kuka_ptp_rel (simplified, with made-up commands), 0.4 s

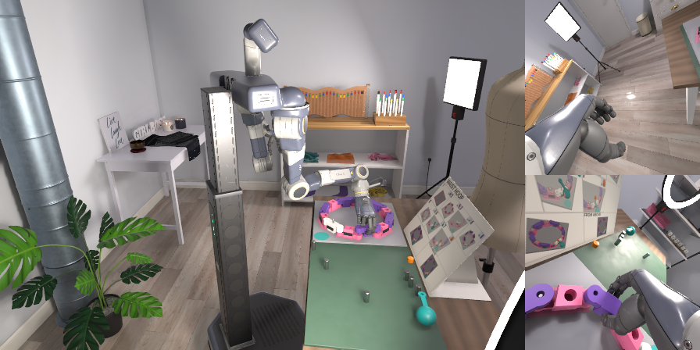R joints -50 24 50 69 -54 -97 108, 426 -217 60, -1 0 -100, -27 -96 1, 31, tips 15 22 124, 24 68 125, 6 68 125, -10 43 56, -22 42 50. L joints 33 13 39 109 27 -103 -59, 303 471 212, 0 0 -100, -100 -8 0, 49, tips 15 -15 124, 21 -79 125, 4 -79 125, -12 -79 122, -28 -81 109. Torso joints 693. Base. Camera -400 -1278 849, 31 87 -38, 94 -35 -4

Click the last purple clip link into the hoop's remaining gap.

R: PTP_REL {A1 0.20, A2 -0.07, A3 0.01, A4 -0.95, A5 0.10, A6 0.73, A7 0.62}
R: GRIP(16.6)
R: SET_thumb({thumb_x 0.5, thumb_y 6.5, thumb_z -4.0})
R: SET_index({index_x -0.1, index_y -2.7, index_z -1.5})
R: SET_middle({middle_x 0.2, middle_y -2.6, middle_z -2.4})
L: GRIP(48.8)
